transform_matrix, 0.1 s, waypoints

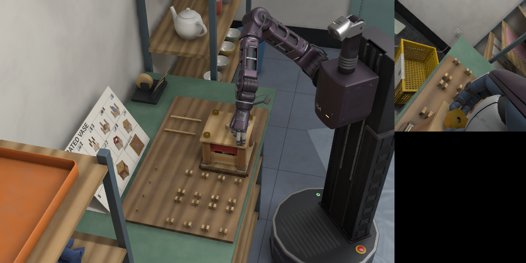R 467 1 190, 0 -1 -100, 66 76 -1, 18, tips 12 23 104, 20 53 105, 5 55 105, -8 36 47, -18 35 42. Base. Camera 1088 1230 1468, -25 -70 -67, -93 37 -4
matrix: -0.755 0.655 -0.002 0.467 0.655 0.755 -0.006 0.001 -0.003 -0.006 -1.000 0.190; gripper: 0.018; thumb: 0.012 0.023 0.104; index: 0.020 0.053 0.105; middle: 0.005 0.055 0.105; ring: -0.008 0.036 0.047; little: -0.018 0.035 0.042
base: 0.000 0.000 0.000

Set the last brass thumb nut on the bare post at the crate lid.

matrix: -0.535 0.845 -0.004 0.467 0.845 0.535 -0.006 0.001 -0.003 -0.007 -1.000 0.189; gripper: 0.004; thumb: 0.015 0.037 0.100; index: 0.019 0.047 0.103; middle: 0.005 0.048 0.102; ring: -0.009 0.035 0.047
